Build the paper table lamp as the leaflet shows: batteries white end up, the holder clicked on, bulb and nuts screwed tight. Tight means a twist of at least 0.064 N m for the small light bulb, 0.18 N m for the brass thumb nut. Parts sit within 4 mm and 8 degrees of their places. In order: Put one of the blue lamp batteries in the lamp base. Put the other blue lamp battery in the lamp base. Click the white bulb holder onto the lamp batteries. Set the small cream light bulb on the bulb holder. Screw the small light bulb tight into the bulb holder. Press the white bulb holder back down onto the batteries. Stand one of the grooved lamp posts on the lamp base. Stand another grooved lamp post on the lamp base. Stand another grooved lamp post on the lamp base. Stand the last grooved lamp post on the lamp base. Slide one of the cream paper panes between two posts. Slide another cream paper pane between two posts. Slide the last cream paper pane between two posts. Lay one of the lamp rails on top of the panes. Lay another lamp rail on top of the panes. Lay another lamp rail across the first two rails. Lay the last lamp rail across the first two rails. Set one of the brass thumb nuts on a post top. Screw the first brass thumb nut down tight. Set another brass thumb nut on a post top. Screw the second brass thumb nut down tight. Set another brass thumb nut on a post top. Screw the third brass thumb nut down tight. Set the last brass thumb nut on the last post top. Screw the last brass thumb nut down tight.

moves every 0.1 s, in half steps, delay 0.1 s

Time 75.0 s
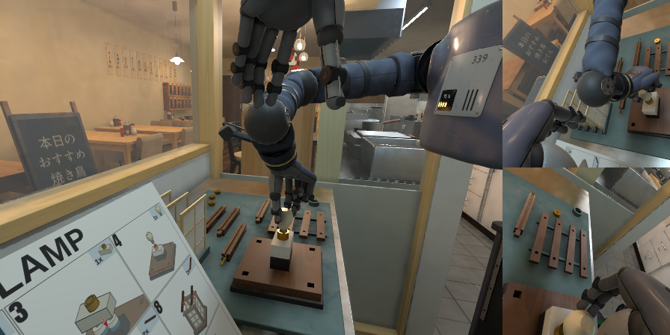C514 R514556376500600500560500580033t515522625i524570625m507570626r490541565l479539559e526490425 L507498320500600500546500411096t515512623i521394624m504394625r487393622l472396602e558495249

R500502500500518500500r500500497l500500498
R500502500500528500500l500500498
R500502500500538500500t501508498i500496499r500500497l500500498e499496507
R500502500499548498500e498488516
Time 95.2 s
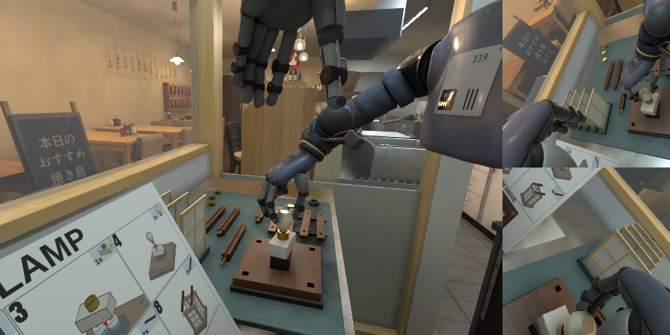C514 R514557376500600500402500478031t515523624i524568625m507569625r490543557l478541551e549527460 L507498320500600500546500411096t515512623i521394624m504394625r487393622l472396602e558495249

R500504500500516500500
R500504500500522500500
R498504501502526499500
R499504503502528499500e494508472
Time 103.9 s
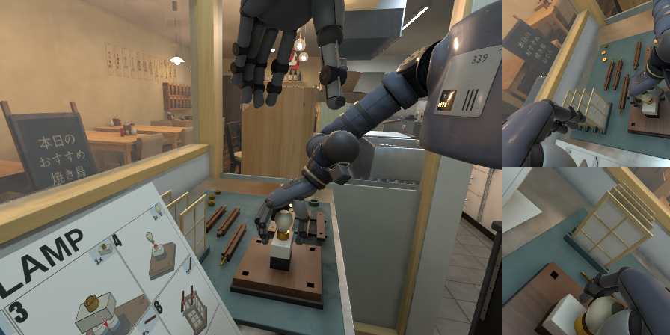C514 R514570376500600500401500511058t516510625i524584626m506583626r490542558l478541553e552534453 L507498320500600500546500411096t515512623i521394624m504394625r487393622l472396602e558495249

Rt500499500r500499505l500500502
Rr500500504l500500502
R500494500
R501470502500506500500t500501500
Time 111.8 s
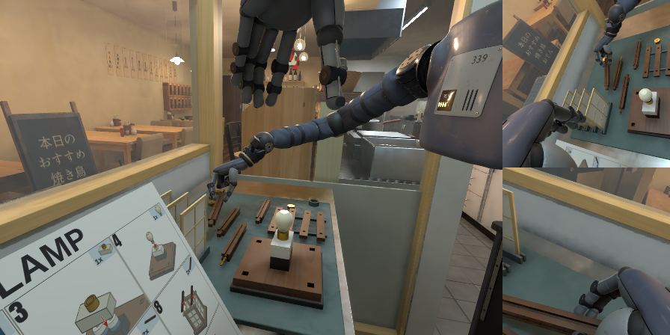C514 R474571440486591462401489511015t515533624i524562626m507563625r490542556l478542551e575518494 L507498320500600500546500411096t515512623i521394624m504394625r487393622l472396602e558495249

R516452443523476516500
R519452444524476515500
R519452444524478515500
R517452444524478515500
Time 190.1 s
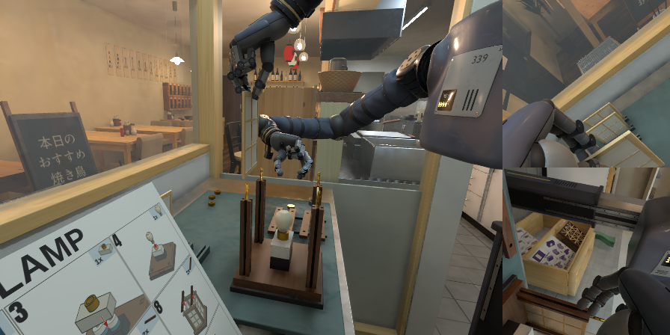C514 R523545418484549414598497480036t515521624i524572625m506573625r490540566l479539559e576521493 L497495380497600501597503476000t515461624i524448626m506447625r490457556l478458551e529451292

hold
hold
L500498500
hold
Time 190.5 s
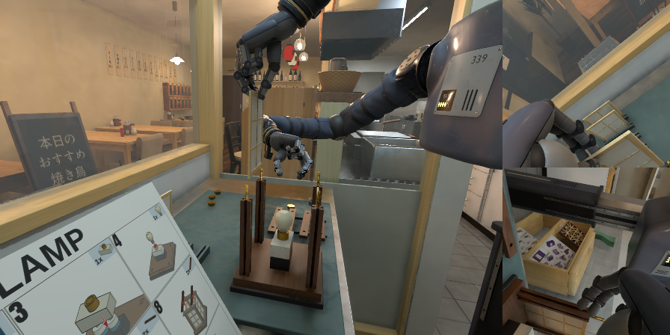C514 R523545418484549414598497480036t515521624i524572625m506573625r490540566l479539559e576521493 L498495380496600500597504477000t515461624i524448626m506447625r490457556l478458551e529450293

hold
L500516500
L500530500
L500536500501502502500
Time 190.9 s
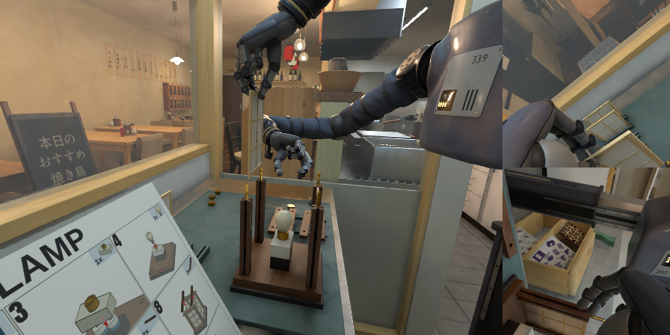C514 R523545418484549414598497480036t515521624i524572625m506573625r490540566l479539559e576521493 L498496380496600500597504477000t515461624i524448626m506447625r490457556l478458551e528451293

L500532500
L500520500
hold
hold
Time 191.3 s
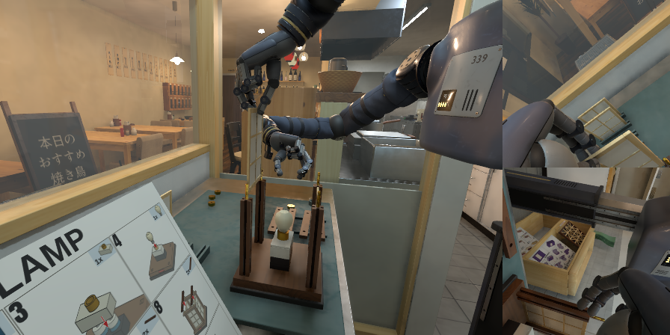C514 R523545418484549415598497480036t515521624i524572625m506573625r490540566l479539559e576521493 L498503380496600501597504476000t515461624i524448626m506447625r490457556l478458551e527454292

hold
L502502499
L502504499502498499500
L502506499
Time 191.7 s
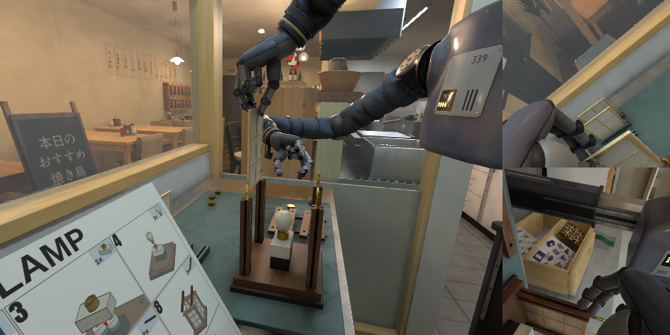C514 R523545418484549415598497480036t515521624i524572625m506573625r490540566l479539559e576521493 L498503380496600501597504476000t515461624i524448626m506447625r490457556l478458551e527454292

L500506500
L500506500
L500506500
L500508500
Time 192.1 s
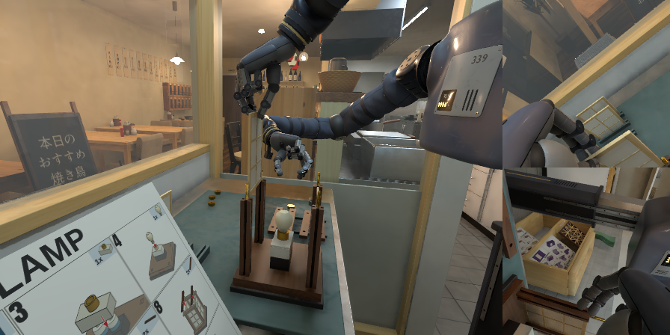C514 R523545418484549415598497480036t515521624i524572625m506573625r490540566l479539559e576521493 L498505380496600501597504477000t515461624i524448626m506447625r490457556l478458551e527455292

L502508499
L502506499
L500506500
L500504500
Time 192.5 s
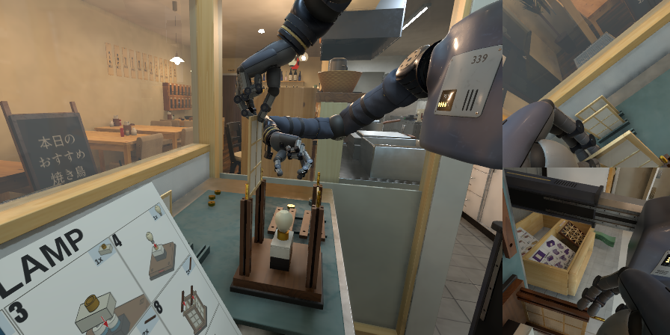C514 R523545418484549415598497480036t515521624i524572625m506573625r490540566l479539559e576521493 L499506380496600501597504477000t515461624i524448626m506447625r490457556l478458551e527456292

hold
hold
L500530500e497508503
L500564500e493524503
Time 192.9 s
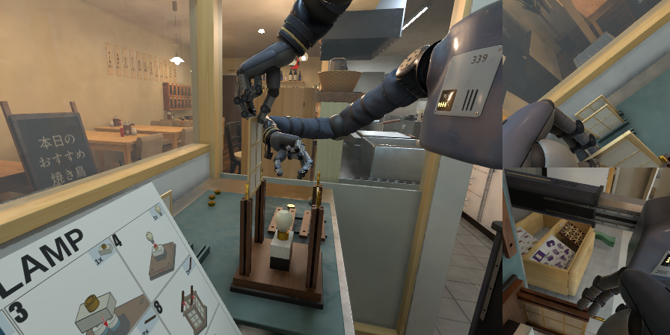C514 R523545418484549414598497480036t515521624i524572625m506573625r490540566l479539559e576521493 L498507380496600502597504477000t515461624i524448626m506447625r490457556l478458551e527457292

L500584500
L499594498
L499598498500502500500
L502594499e491548510
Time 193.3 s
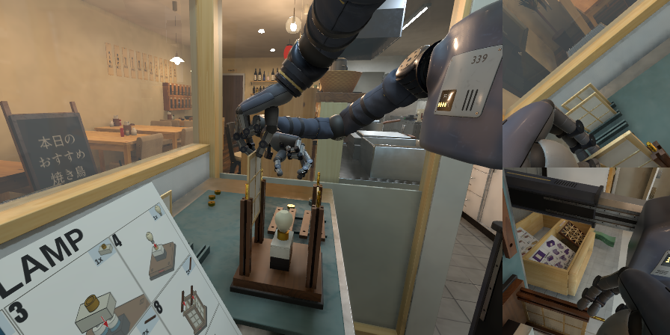C514 R523545418484549415598497480036t515521624i524572625m506573625r490540566l479539559e576521493 L498527380496600501597504476000t515461624i524448626m506447625r490457556l478458551e524465293

L502578499
L500558500500500500500
L500540500
L500524500
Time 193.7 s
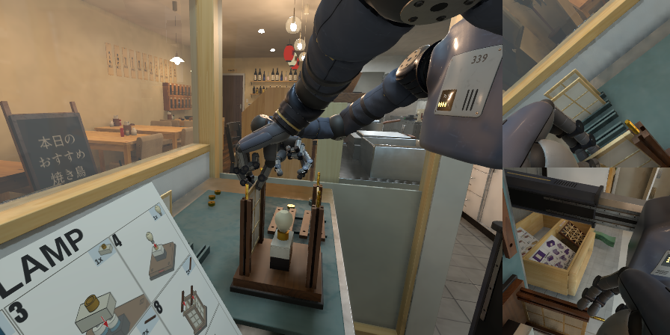C514 R523545418484549415598497480036t515521624i524572625m506573625r490540566l479539559e576521493 L498542380497600501597504476000t515461624i524448626m506447625r490457556l478458551e523475294

L502510499
L502504499
hold
hold
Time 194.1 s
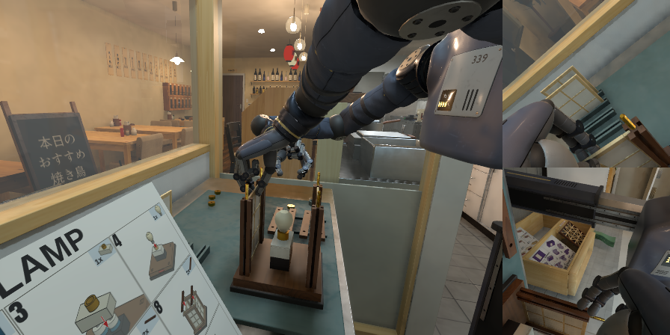C514 R523545418484549415598497480036t515521624i524572625m506573625r490540566l479539559e576521493 L498545380496600501597504476000t515461624i524448626m506447625r490457556l478458551e523477295

Lt501486495i498508497m500507496
Lt500495499i499503499m500502499
Lt500501500i500499500m500499500
Lt500502500i500498500m500498500
Lt500503500i500497500m500497500
Lt500504500i500496500m500496500
Lt500508500i500490500m500491500r500502504l500501502
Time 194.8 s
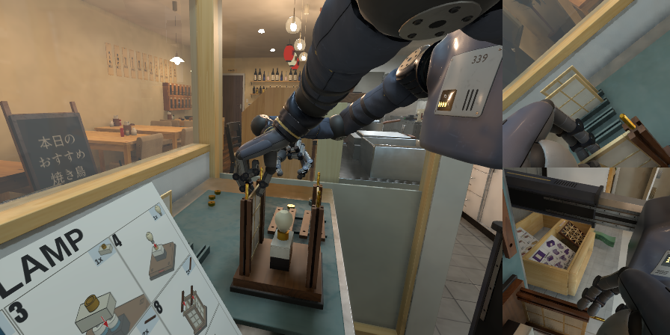C514 R523545418484549414598497480036t515521624i524572625m506573625r490540566l479539559e576521493 L499545380497600501597504476004t515464624i524445626m506445625r490457556l478458551e523477295

Lt500505500m500492500r500501503l501502505
Lr500502507l500501504
Lr500501504
Lr500500504l500500502
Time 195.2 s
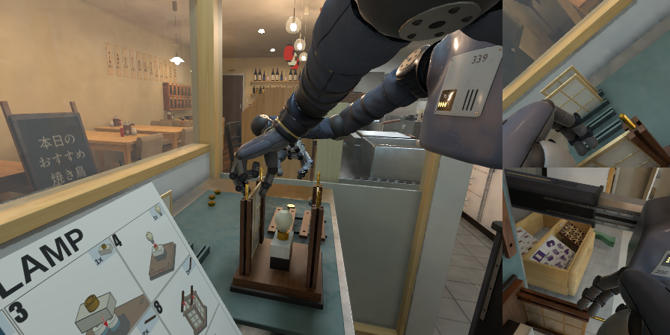C514 R523545418484549414598497480036t515521624i524572625m506573625r490540566l479539559e576521493 L498545380496600501597504476019t515470624i524436626m506436625r490458560l478460555e523477295

Lr500500502
L498494501r500500502l500500502
L491474500r500500502
L478458501r500500502l501500501
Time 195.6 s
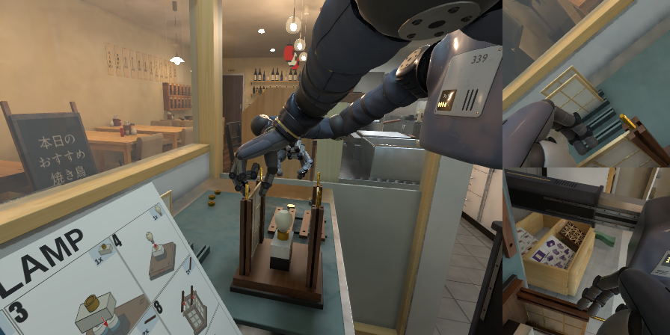C514 R523545418484549415598497480036t515521624i524572625m506573625r490540566l479539559e576521493 L498544380496600501597504476020t515470624i524435626m506436625r490459564l478460557e523477295

L446466502499500498500r500501501e501476502
L414488503l501501501e498488510
L399500505e495502518
L398504506499500498500e493510527
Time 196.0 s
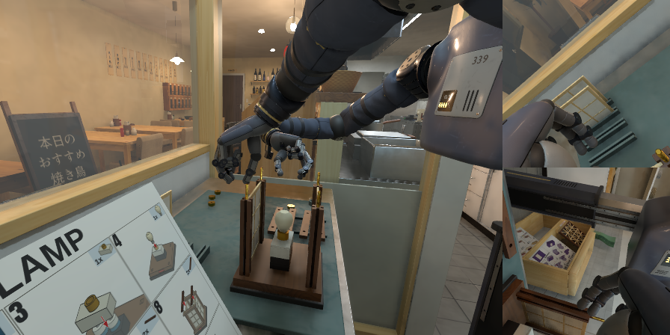C514 R523545418484549415598497480036t515521624i524572625m506573625r490540566l479539559e576521493 L487538381497600501597503476020t515470624i524435626m506436625r490460566l479460559e523473295

L398506506e492516532
L398508506e493514538
L399506505500500500500e491518548
L401504505e495520553
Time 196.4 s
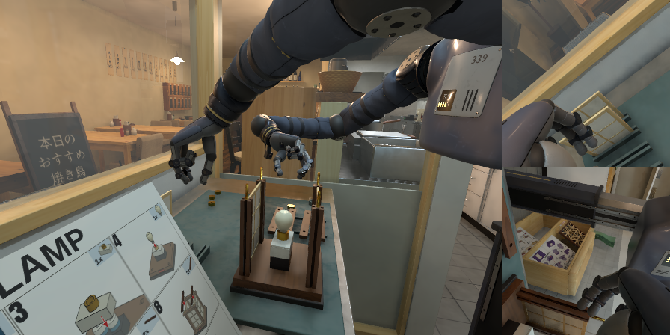C514 R523545418484549415598497480036t515521624i524572625m506573625r490540566l479539559e576521493 L464540382499600500597501475020t515470624i524435626m506436625r490460566l479461559e521475303

L418506504e494516551
L440508503500498500500e498518545
L468502501
L491502500501500502500
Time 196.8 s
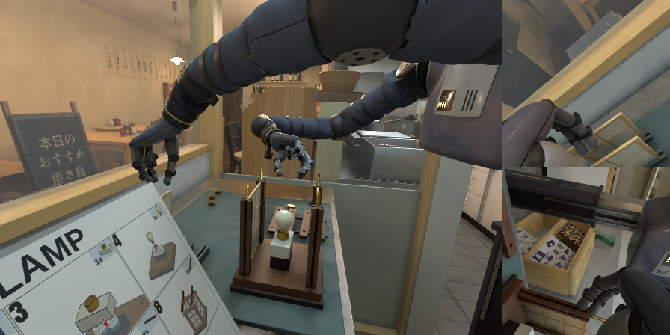C514 R523545418484549414598497480036t515521624i524572625m506573625r490540566l479539559e576521493 L446541383500600500597499476020t515470624i524435626m506436625r490460566l479461559e520479314

hold
hold
L503522501t500499500i500502500
L503546501t500494499i500504499m500502499r500500499
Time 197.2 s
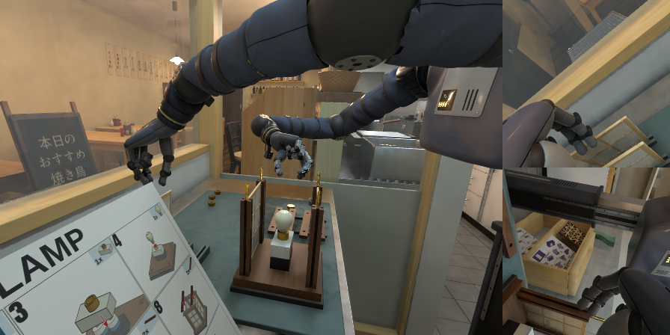C514 R523545418484549415598497480036t515521624i524572625m506573625r490540566l479539559e576521493 L445541383500600500597500476020t515470624i524435626m506436625r490460566l479461559e520480315

L503552501t500499500i500501500m501500500r500500501
L500544500m500501500
L502526499i500499500
hold
